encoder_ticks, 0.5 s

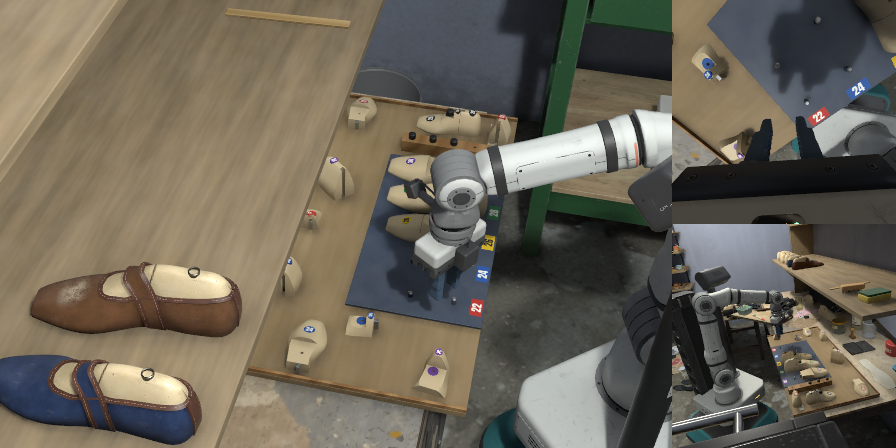R joints -66 -4 109 -1 75 -129, 212 343 97, 1 0 -100, 26 -96 1, 28. Torso joints 38. Base. Camera -676 995 1293, 64 -33 -70, -46 -89 0
1292,1999,3288,2041,2904,585,28,38,0,0,2048

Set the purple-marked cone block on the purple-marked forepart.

1151,2046,3269,2045,2876,428,28,38,0,0,2048
